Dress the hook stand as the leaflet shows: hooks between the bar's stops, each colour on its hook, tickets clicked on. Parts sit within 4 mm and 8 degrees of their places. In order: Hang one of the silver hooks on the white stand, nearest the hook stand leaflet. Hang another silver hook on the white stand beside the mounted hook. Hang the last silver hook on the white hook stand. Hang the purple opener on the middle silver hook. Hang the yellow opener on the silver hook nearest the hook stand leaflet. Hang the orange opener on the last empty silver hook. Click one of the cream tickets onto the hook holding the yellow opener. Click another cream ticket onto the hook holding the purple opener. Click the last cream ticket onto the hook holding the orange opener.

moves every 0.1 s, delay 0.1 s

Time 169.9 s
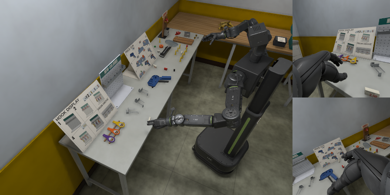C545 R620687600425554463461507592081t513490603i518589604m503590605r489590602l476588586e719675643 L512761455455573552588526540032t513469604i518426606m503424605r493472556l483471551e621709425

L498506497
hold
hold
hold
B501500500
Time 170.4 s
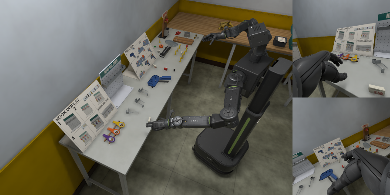C545 R620687600425554463461507592081t513490603i518589604m503590605r489590602l476588586e719675643 L511763454456574550588527539032t513469604i518426606m503424605r493472556l483471551e619710426

B508502498
B521506494
B534509490
B545512487
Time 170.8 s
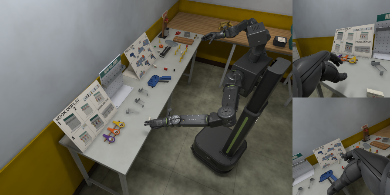C545 R616687604424554465462507592081t513490603i518589604m503590605r489590602l476588586e713675647 L504762461456574551589527537032t513469604i518426606m503424605r493472556l483471551e610710431

B552514484
B555514484
B553514484
B547512486
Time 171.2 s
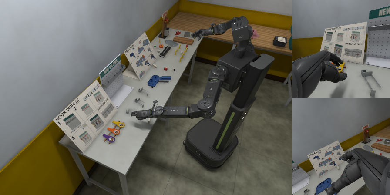C545 R597688621423554468466508594081t513490603i518589604m503590605r489590602l476588586e699675658 L479763483459574553591526533032t513469604i518426606m503424605r493472556l483471551e586710447

B539510488
B528507492
B514504496
hold
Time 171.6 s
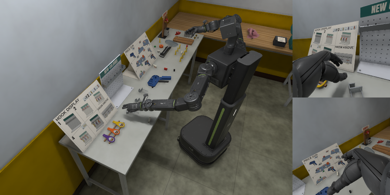C545 R588688631422555470469508595081t513490603i518589604m503590605r489590602l476588586e692675664 L467763495460574554591526531032t513469604i518426606m503424605r493472556l483471551e573710456

hold
hold
hold
hold
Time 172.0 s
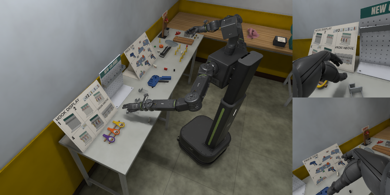C545 R590687630422554470469507595081t513490603i518589604m503590605r489590602l476588586e691675664 L468762494460574554591527531032t513469604i518426606m503424605r493472556l483471551e573710457

hold
hold
L503498499
hold
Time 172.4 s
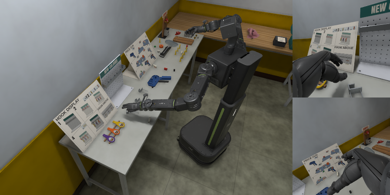C545 R589687630422554470469507595081t513490603i518589604m503590605r489590602l476588586e691675664 L468763495460574554591527531032t513469604i518426606m503424605r493472556l483471551e573710457

hold
L500507500
L500515499
L500526499
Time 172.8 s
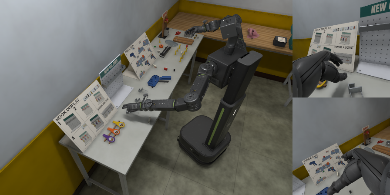C545 R589687630422554470469507595081t513490603i518589604m503590605r489590602l476588586e691675664 L468765495460574554591527531032t513469604i518426606m503424605r493472556l483471551e573712457

L500533500
L500533502
L500527504
L501516503
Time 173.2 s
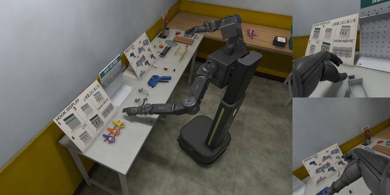C545 R589687630422554470469507595081t513490603i518589604m503590605r489590602l476588586e691675664 L467775495460574554591527531032t513469604i518426606m503424605r493472556l483471551e572721459

hold
L502502500
hold
hold
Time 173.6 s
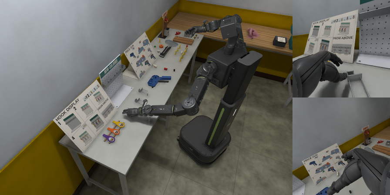C545 R589687630422554470469507595081t513490603i518589604m503590605r489590602l476588586e691675664 L467778495460574554591527531032t513469604i518426606m503424605r493472556l483471551e572723459

hold
L501503505500501501500
L502507511
L502513516
L502516518
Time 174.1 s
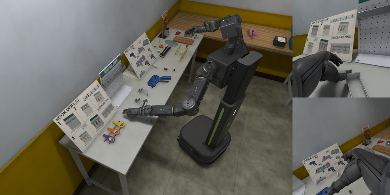C545 R589687630422554470469507595081t513490603i518589604m503590605r489590602l476588586e691675664 L467780498460574554591527530032t513469604i518426606m503424605r493472556l483471551e572727460

L501515515
L501511510
L501506505
hold
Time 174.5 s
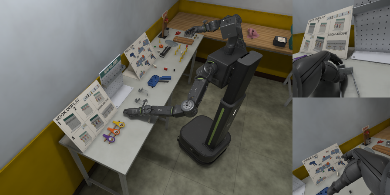C545 R589687630422554470469507595081t513490603i518589604m503590605r489590602l476588586e691675664 L467785502460574554591527530032t513469604i518426606m503424605r493472556l483471551e572732462

Lt500499500
Lt500498499
Lt499500499
L501499500t498501500
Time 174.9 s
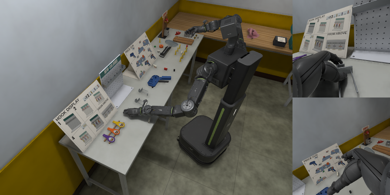C545 R589687630422554470469507595081t513490603i518589604m503590605r489590602l476588586e691675664 L467785502460574554591527530030t513467603i518426606m503424605r493472556l483471551e571732462

Lt502487496i500506500m500507500
Lt502485495
Lt502487495i500505500
Li500504500
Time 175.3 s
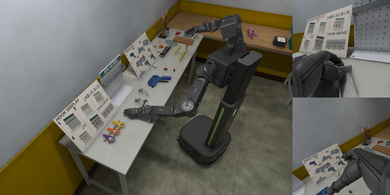C545 R589687630422554470469507595081t513490603i518589604m503590605r489590602l476588586e691675664 L467785502460574554591527530016t514458601i518429606m503430605r493472556l483471551e572732462

Lt501494497i500505500m500503500
Lt502495497i500506499m500505499
Li500507499m500506499
Li500508500m500507499
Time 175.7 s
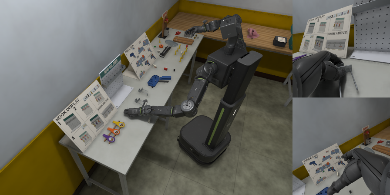C545 R589687630422554470469507595081t513490603i518589604m503590605r489590602l476588586e691675664 L467785502460574554591527530015t515459601i518431605m503431605r493472556l483471551e572732462

Li500507500
hold
hold
L501497500
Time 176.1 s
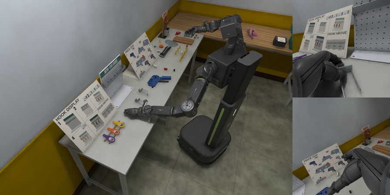C545 R589687630422554470469507595081t513490603i518589604m503590605r489590602l476588586e691675664 L467785502460574554591527530015t515460601i518432606m503433605r493472556l483471551e572732462

L501494500
L501489500
L501484500
L502478500
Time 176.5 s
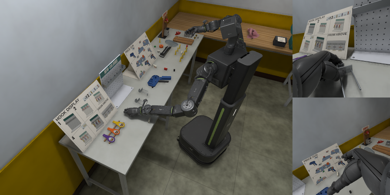C545 R589687630422554470469507595081t513490603i518589604m503590605r489590602l476588586e691675664 L467782502460574554591527530015t516460601i518433606m503433605r493472556l483471551e572730462

L502474500
L502476500
L501481500
L501488500
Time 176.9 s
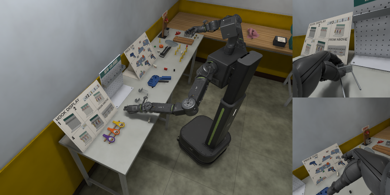C545 R589687630422554470469507595081t513490603i518589604m503590605r489590602l476588586e691675664 L467775502460574554591527530015t516460601i518433606m503434605r493472556l483471551e572724459

hold
L501497500
hold
hold
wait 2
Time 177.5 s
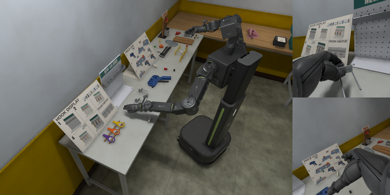C545 R589687630422554470469507595081t513490603i518589604m503590605r489590602l476588586e691675664 L467773502460574554591527530015t516460601i518433606m503434605r493472556l483471551e571723459

L500497501498501500500
L499495503495502501500
L497490505490503502500
L495487507486504502500
L492483509482506503500
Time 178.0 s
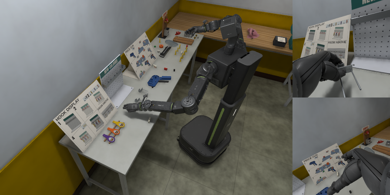C545 R589687630422554470469507595081t513490603i518589604m503590605r489590602l476588586e691675664 L466772503461577550592530526015t516460601i518433606m503434605r493472556l483471551e569719460

L490480511480507503500
L489478514479507503500
L488476515478507503500
L487475517478507504500
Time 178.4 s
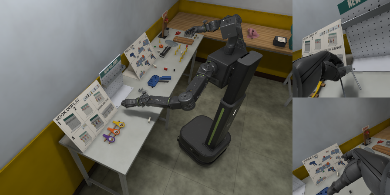C545 R589687630422554470469507595081t513490603i518589604m503590605r489590602l476588586e691675664 L462766506462586534592537511015t516460601i518433606m503434605r493472556l483471551e563710462

L486474517477507504500
L486473518477507504500
L486472518478507503500
L486472518478507503500
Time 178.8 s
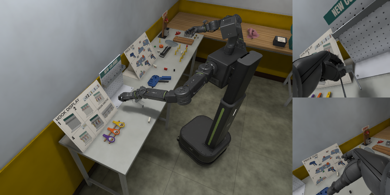C545 R589687630422554470469507595081t513490603i518589604m503590605r489590602l476588586e691675664 L457758511460591513591541493015t516460601i518433606m503434605r493472556l483471551e557704467

L485472518478508503500
L485472518478508504500
L485471517478508504500
L486472517478507504500
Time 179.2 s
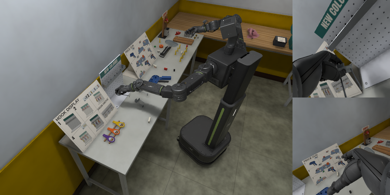C545 R589687630422554470469507595081t513490603i518589604m503590605r489590602l476588586e691675664 L451749517458590494588539474015t516460601i518433606m503434605r493472556l483471551e551703472

L486472517477507504500
L486473517477507504500
L486473517477507504500
L487475516478507504500
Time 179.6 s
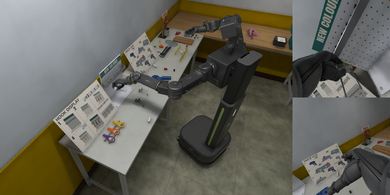C545 R589687630422554470469507595081t513490603i518589604m503590605r489590602l476588586e691675664 L446740522453585474584533457015t516460601i518433606m503434605r493472556l483471551e545705478

L488476515478507504500
L489478514478507504500
L489479513478507504500
L491482511479507503500
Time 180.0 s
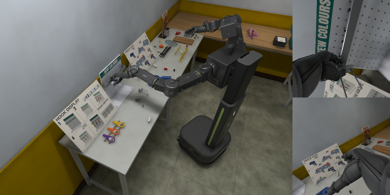C545 R589687630422554470469507595081t513490603i518589604m503590605r489590602l476588586e691675664 L441732526448574458579523443015t516460601i518433606m503434605r493472556l483471551e540706485

L492484510481506503500i500498500m500496500
L494488508485505503500t499491496i500497500m500493501
L497491506490503502500i500497499m500493500
L500494503494502502500t498494497i500501499m500495500
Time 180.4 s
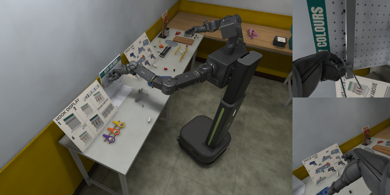C545 R589687630422554470469507595081t513490603i518589604m503590605r489590602l476588586e691675664 L438727529442562447574512434016t516457600i518429605m503429606r493472556l483471551e538706490

Li500505500m500501500
Li500507500m500504500
L501499500
hold
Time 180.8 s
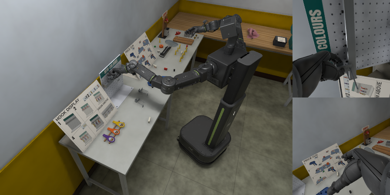C545 R589687630422554470469507595081t513490603i518589604m503590605r489590602l476588586e691675664 L437726529441560445573510433015t514456600i518429605m503428606r493472556l483471551e538706490

hold
L501499500500499500500
L501500500500498500500
L500501501500496501500
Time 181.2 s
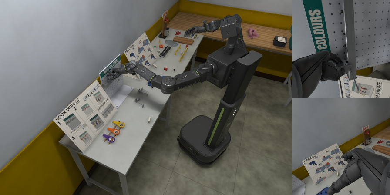C545 R589687630422554470469507595081t513490603i518589604m503590605r489590602l476588586e691675664 L437726529442560445574510433015t514457600i518429605m503429606r493472556l483471551e537706491

L500502501500494502500
L500504501500494502500
L500505501500494502500
L500507501
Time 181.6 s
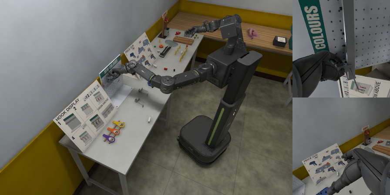C545 R589687630422554470469507595081t513490603i518589604m503590605r489590602l476588586e691675664 L437728530444559441578512438015t514457600i518429605m503429606r493472556l483471551e536707493

L501509501
L501510500
L502510499
L502510499
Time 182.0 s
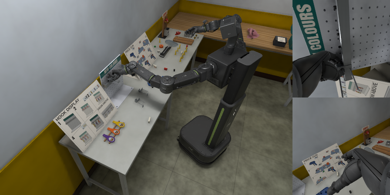C545 R589687630422554470469507595081t513490603i518589604m503590605r489590602l476588586e691675664 L436731530445558440579512439015t514457600i518429605m503429606r493472556l483471551e536708493

L502510499
L502508500
L502506500
hold
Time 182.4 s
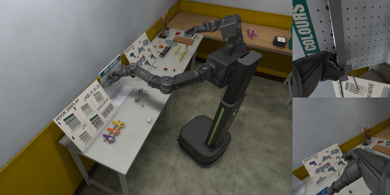C545 R589687630422554470469507595081t513490603i518589604m503590605r489590602l476588586e691675664 L436735530445558440579512439015t514457600i518429605m503429606r493472556l483471551e536709493

hold
L501500500t502496498m500503500
Lt504496498m501505499
Lt505496498m501507499
Lm501508499
Lt502516505i500500501m500504499
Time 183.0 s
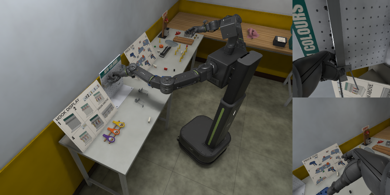C545 R589687630422554470469507595081t513490603i518589604m503590605r489590602l476588586e691675664 L436735530445558440579512439015t516457600i518430605m504430605r493472556l483471551e536709493

Lt501519506i500500501m500502500
Lt498519506m499500500
Lt496508502m499498500
Lt496498499m499496500
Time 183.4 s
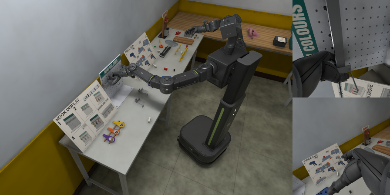C545 R589687630422554470469507595081t513490603i518589604m503590605r489590602l476588586e691675664 L436735530445558440579512439035t515476606i517429606m503430605r493472556l483471551e536709493

L502499499t498495498i501500499m500495500
Lt499495498i501499499m501498500
Lm501501500
Li500501500
